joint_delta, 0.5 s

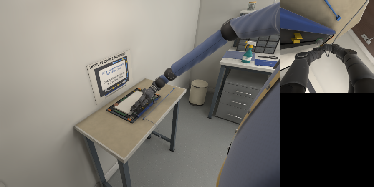R joints 72 53 -115 91 -1 34 6, 756 -174 875, 13 90 -42, -72 37 59, 13, tips 0 -18 180, 15 -3 169, -15 40 178. Torso joints 846. Base. Camera 164 330 1468, 61 -59 -52, -72 -70 -5

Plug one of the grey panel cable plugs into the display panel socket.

R499497500495498506500487t500508497i500494498m500500500 B500500500
